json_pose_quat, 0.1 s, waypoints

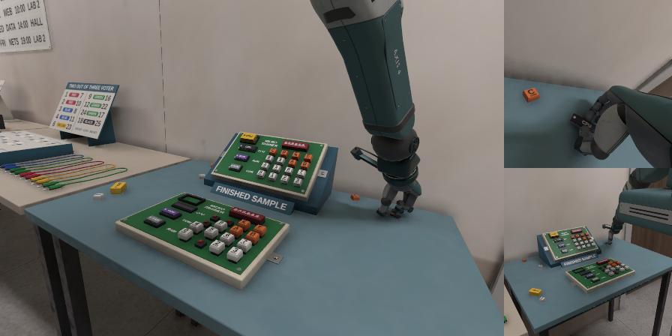R 728 -260 -1, 11 14 -98, 80 -60 0, 7, tips 17 28 106, 19 56 108, 6 43 72. Base. Camera 63 -249 272, 82 50 -29, 53 -85 5
{"arm": {"position": [0.728, -0.260, -0.001], "rotation": [0.040, -0.890, -0.447, -0.081], "gripper": 0.007, "thumb": [0.017, 0.028, 0.106], "index": [0.019, 0.056, 0.108], "middle": [0.006, 0.043, 0.072]}, "base": [0.000, 0.000, 0.000]}

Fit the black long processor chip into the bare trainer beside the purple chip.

{"arm": {"position": [0.727, -0.261, -0.002], "rotation": [0.038, -0.890, -0.447, -0.083], "gripper": 0.006}, "base": [0.000, 0.000, 0.001]}
